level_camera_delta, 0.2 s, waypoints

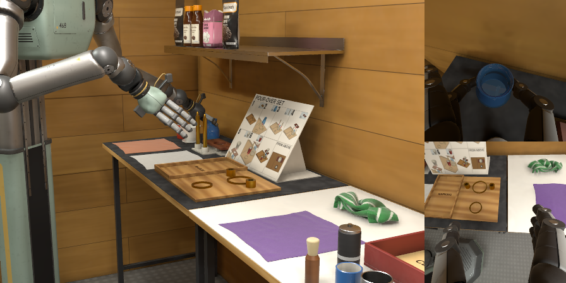R -112 278 1627, 61 71 36, 51 -1 -86, 126, tips 0 -75 145, 23 74 147, 0 74 147, -23 74 147. L -10 451 2677, 64 61 47, 58 1 -81, 50, tips 0 33 145, 23 -99 132, 0 -34 146, -23 -99 132. Base. Camera 1333, 0 20 98, 100 1 0

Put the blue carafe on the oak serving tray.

R500500500500500500500i500500500m500500500r500500500 L500497500500500500484t500478494i500507506m500532490r500508506 B500500500
